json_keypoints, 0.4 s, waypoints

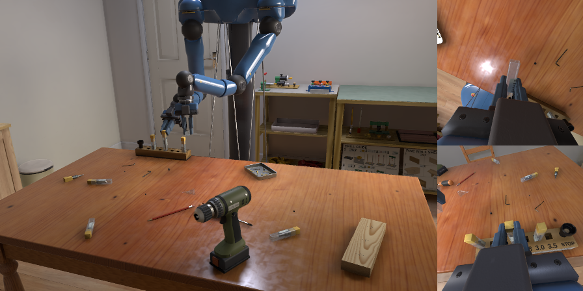R 537 -187 876, 86 0 -51, 0 -100 1, 17. L 630 -25 913, 17 8 -98, 30 -95 -3, 16. Base. Camera 2016 617 1367, -89 -32 -32, -33 94 -3
{"right": {"points": [434.0, -186.5, 936.6, 537.5, -168.6, 875.6, 537.4, -205.3, 875.8]}, "left": {"points": [609.1, -34.6, 1031.0, 635.1, -41.8, 912.7, 624.2, -7.8, 913.6]}, "base": [0.0, 0.0, 0.000]}

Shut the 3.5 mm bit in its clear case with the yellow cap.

{"right": {"points": [433.6, -186.8, 928.6, 536.9, -171.0, 867.3, 536.9, -203.7, 867.6]}, "left": {"points": [609.7, -34.3, 1030.5, 633.0, -34.3, 912.4, 626.9, -15.3, 912.9]}, "base": [-0.1, 0.0, 0.000]}
